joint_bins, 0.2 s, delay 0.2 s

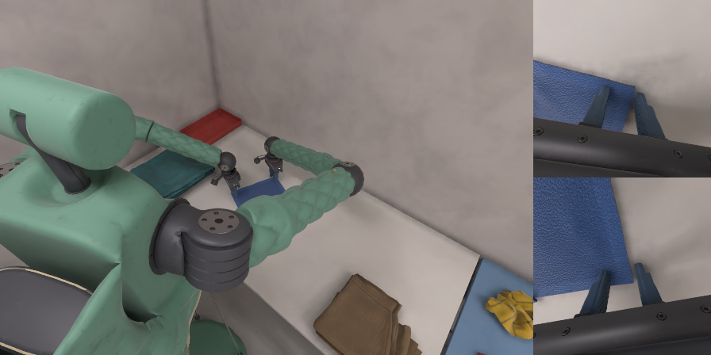R joints 68 30 -97 77 75 -71 -82, 843 -155 16, -4 -3 -100, 73 68 -5, 35. L joints 74 26 -111 97 70 -59 -149, 687 7 17, 1 -8 -100, 73 68 -5, 34. Torso joints 862. Base. Camera -163 -420 1124, 65 20 -73, 29 -96 0

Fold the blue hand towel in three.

128 128 128 128 128 128 128 80 128 128 128 128 128 128 128 80 128 128 128 128
